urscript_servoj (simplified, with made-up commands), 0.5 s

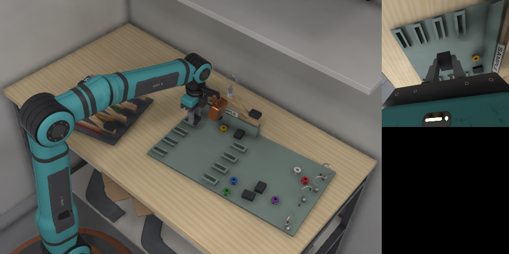R joints 21 -1 104 0 76 77, 605 -213 122, 0 -1 -100, 99 -13 0, 29. Camera -612 -798 1376, 65 32 -69, 46 -89 3
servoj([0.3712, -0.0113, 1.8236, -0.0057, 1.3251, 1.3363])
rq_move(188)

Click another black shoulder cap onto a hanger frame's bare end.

servoj([0.1394, -0.1252, 1.9384, 0.0054, 1.3240, 1.4966])
rq_move(211)
